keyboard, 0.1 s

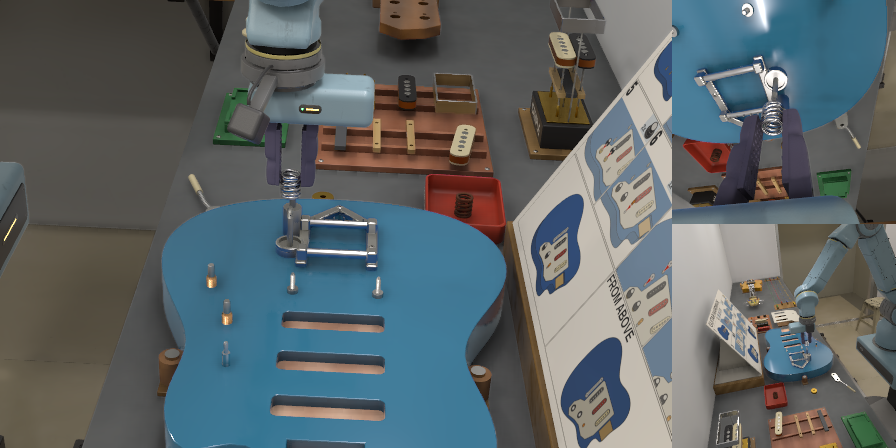R -31 455 881, 0 100 0, -100 0 4, 18. Base. Camera 583, 2 50 87, 100 -4 0

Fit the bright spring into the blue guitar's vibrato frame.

> f6 x6
